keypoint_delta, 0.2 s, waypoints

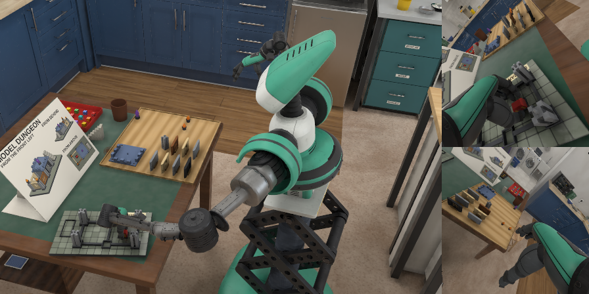R 155 940 1631, -1 100 0, -97 -1 23, 96, tips 15 -12 123, 21 106 124, 4 106 125, -13 107 122, -28 104 102. L -302 1221 1028, -1 100 0, 4 0 -100, 30, tips 15 -25 125, 24 -69 125, 7 -69 126, -10 -41 63, -22 -39 57. Base. Camera 1255, 2 62 78, 100 -4 0

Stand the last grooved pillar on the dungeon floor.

R500500499501500501501500501t500500500i500500500 L510450530500500495500500505t499504500i500496500m500496500r500500501l500500501 B500500501
